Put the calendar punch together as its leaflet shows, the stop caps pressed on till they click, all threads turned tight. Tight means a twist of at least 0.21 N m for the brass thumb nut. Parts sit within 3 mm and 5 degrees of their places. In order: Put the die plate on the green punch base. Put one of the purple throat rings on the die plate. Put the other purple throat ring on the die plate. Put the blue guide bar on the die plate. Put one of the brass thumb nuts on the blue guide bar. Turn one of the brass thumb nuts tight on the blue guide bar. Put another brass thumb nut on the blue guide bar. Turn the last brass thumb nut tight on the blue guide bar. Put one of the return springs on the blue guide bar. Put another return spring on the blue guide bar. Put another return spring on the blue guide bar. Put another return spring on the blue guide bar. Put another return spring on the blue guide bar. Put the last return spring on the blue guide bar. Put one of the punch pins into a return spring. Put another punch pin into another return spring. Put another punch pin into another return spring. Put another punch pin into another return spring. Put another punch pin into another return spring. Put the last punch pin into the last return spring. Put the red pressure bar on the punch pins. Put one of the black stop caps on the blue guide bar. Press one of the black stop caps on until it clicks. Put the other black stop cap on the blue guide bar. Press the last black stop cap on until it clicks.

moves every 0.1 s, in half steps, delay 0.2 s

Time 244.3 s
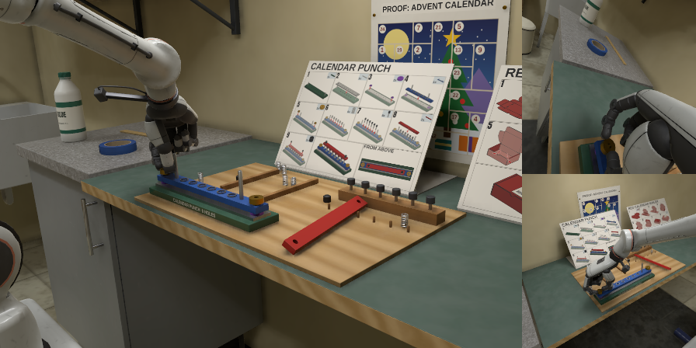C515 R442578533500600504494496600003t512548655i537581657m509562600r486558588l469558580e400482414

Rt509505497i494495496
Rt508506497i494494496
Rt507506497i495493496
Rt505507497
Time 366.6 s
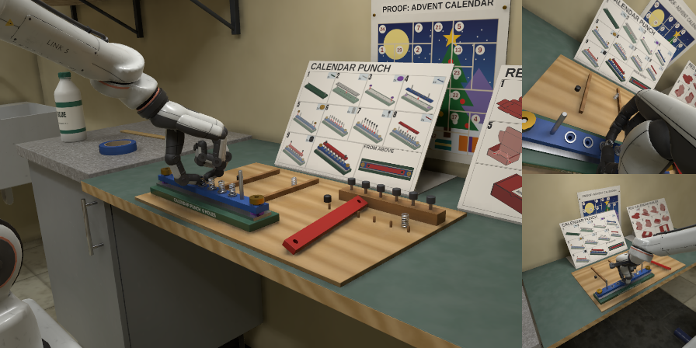C515 R467579507506600503591493542000t525551654i526579657m510564589r485560580l469560572e392482399

Rt500499500i500501500r500499500
Rt500499500i500501500r500499500
Rt500498500i500502500
Rt500498500i499502500
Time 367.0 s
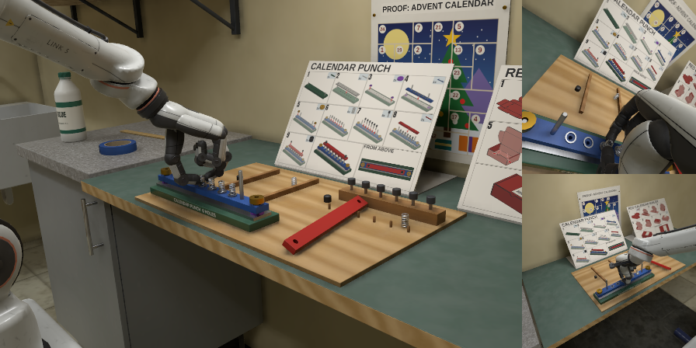C515 R467579507506600503591493542001t524549655i526580657m510564589r486560580l469560572e392482399

Rt500494500i499507499m500499503r500500502l500499502
Ri499507500m500499508r500499505
Rt500498500m500499508l500498505
Ri500502500m499500509r500498509l501497508
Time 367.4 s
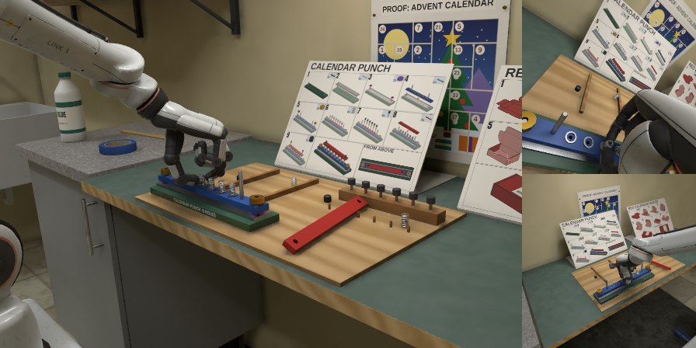C515 R467579507506600503591493542008t524545655i525585656m510563590r486559581l468559573e392482399

Rm499500508l501499505
Rm500498506r500499506l501501504
Rm500499504r500500503l501500502
Rr500500503
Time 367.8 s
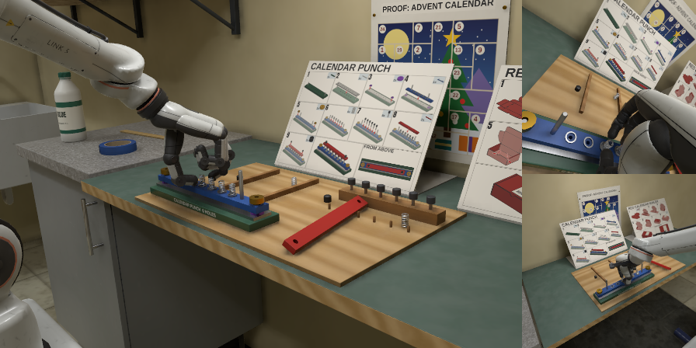C515 R467579507506600503591493542010t524545655i525589657m509563601r486557590l469556580e392482399

Rm500501502l500499502
R501496497t500498500i499502500l500499502
R502476499
R508456504500498500500l501499501
R534454514500494500500
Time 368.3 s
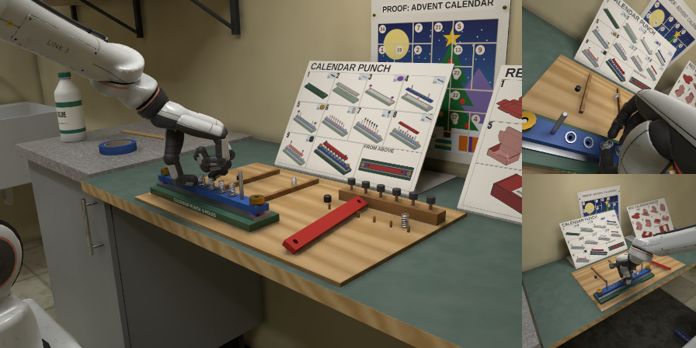C515 R467579506506600503591493542010t524545655i525589657m509562605r486557594l469556583e392482398

R564464527500490500500
R580486536500486500500
R583504539500484500500
R588514540502484499500
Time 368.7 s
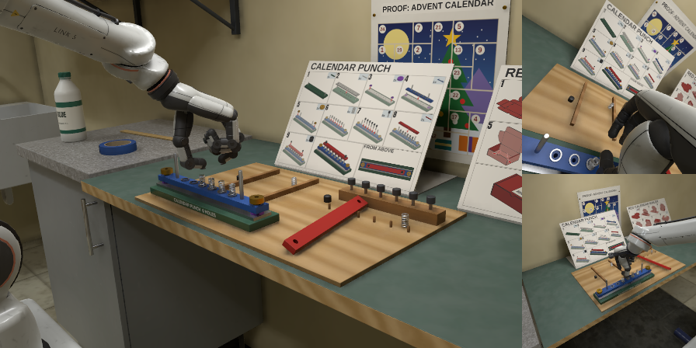C515 R477569511506600503588493547012t524543655i524591657m509562606r486557594l470555584e395482405

R587518538502484499500
R587520538501484497500
R587520538503486497500
R584522535504488499500
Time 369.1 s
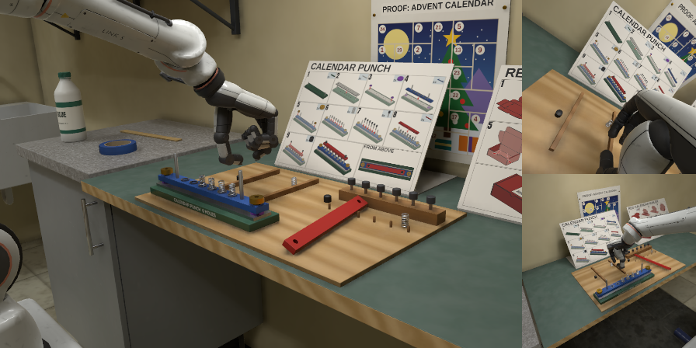C515 R493572519504600503582495557012t524543655i524591657m509562606r486557594l470555584e403482416

R579526532504488499500
R557532525503492497500
R532532514503496497500
R512518504
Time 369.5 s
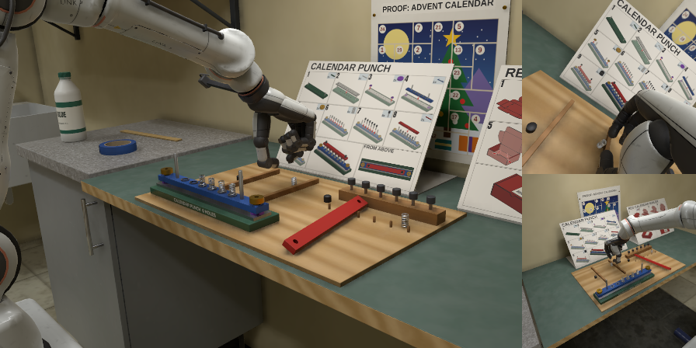C515 R511578527503600504576495565012t524543655i524591657m509562606r486557594l470555584e417486429

hold
hold
R499500498
R499502498
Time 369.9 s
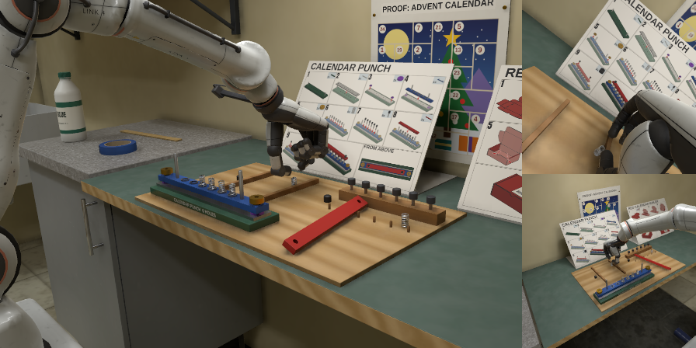C515 R516582529504600505574493566012t524543655i524591657m509562606r486557594l470555584e421488432

R497514499
R497526499
R499532498
R499528498
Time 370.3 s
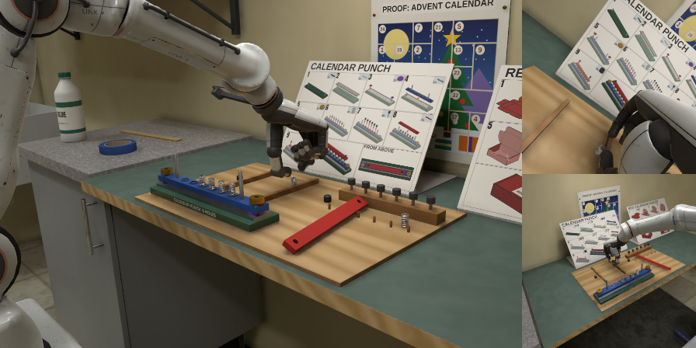C515 R516584529505600505574493566012t524543655i524591657m509562606r486557594l470555584e422489432

R497518499
hold
hold
hold
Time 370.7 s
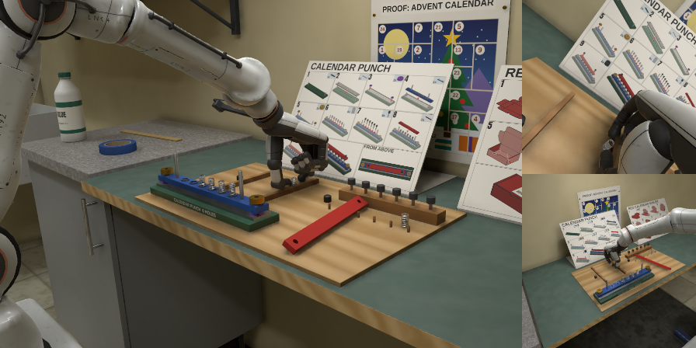C515 R516590530505600505575493566012t524543655i524591657m509562606r486557594l470555584e423489433

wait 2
Rt500506500i501495500
hold
Ri501495500
Rt500502500i500495500
Rt500501500i500495500
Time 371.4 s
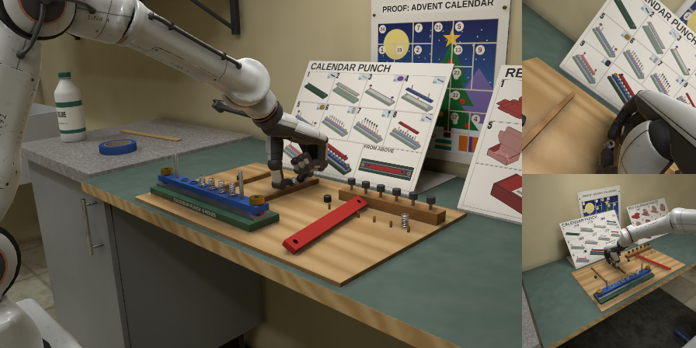C515 R516590530505600505575493566005t524548655i525587657m509562606r486557594l470555584e423489433

Rt500502500i500495500
Rt500503500i501494500
Rt500504500i501494500
Rt500500499i500499499
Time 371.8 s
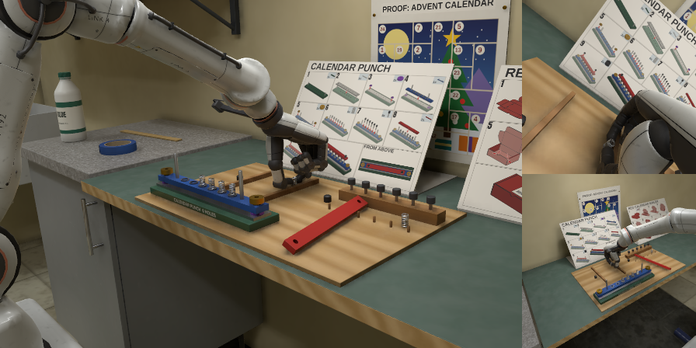C515 R516590530505600505575493566001t524550655i525582657m509562606r486557594l470555584e423489433

Rt500502498i500497497m500500498r500500498l500500498
Rt501505497i501495496m500499495r500500496l501501496
Rr500500496
Rt501506498i501495498m500500495r500500496l501501496
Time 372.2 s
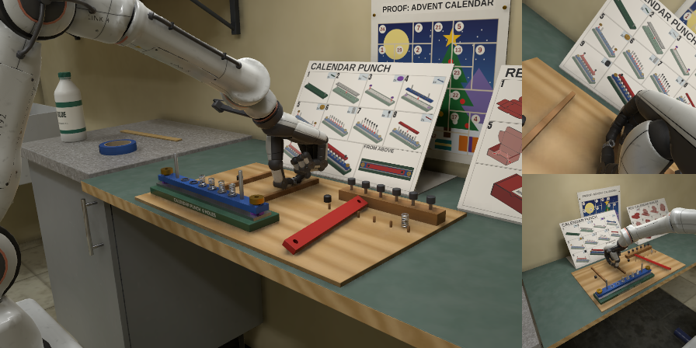C515 R516590530505600505575493566000t524550654i526580657m509562604r486557593l470555583e423489433

Rm500500495r500500496l501501497
Rr500500496l501501497
Rm500500496r500501496l500501497
Rm500500496r500501496l500501497
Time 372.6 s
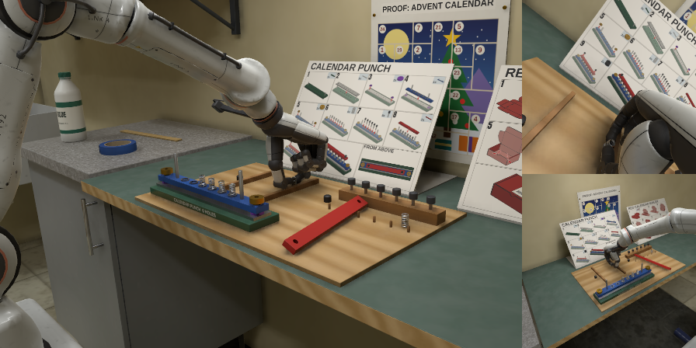C515 R516590530505600505575493566000t525551654i526579656m509562598r486557588l470557579e423489433

R497486497
R492462494m500500496r500501496l500501497
R471448489
R440448480m500501497r499501497l500501498
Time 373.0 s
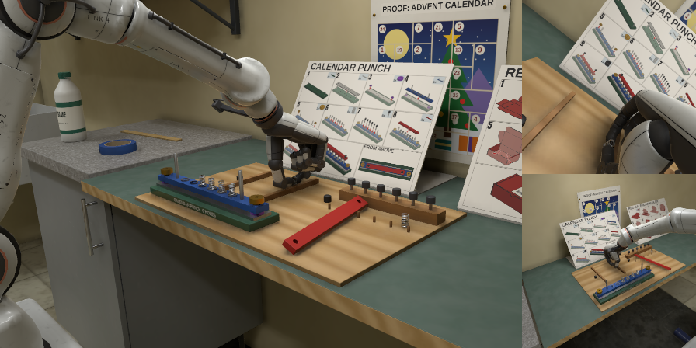C515 R515588529505600505575493566000t525551654i526580657m509562593r486558583l470558575e421488432

R418458476
R408466472m500502498r499502499
R405474471
R405478469
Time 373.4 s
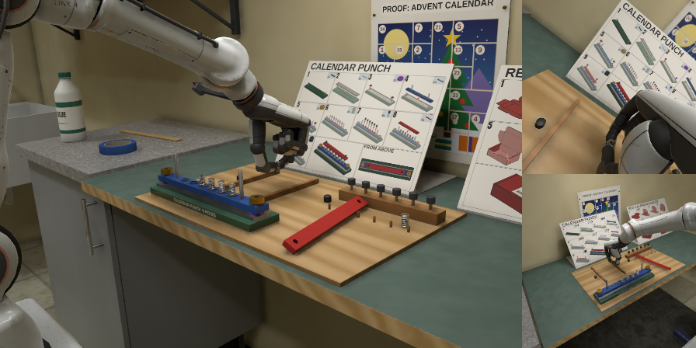C515 R504578526505600506574492566000t525551654i526580657m509563590r486559580l469559573e412485425

R403480470
R403480470
R403486470
R405496471
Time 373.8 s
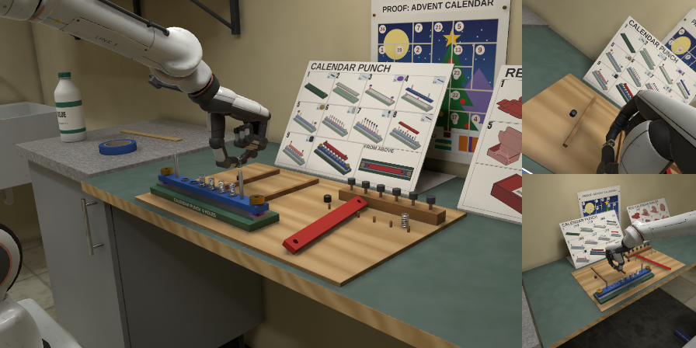C515 R483573520506600506575492566000t525551654i526580657m509564589r486560580l469559573e399482411

R425514477
R455532486
R481536494
R495520498499498503500
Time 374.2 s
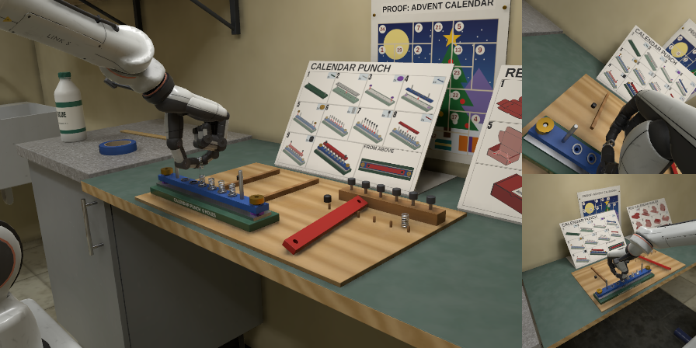C515 R463573514506600506575492566000t525551654i526580657m509564589r486560580l469559573e391483397

hold
hold
hold
R500502500
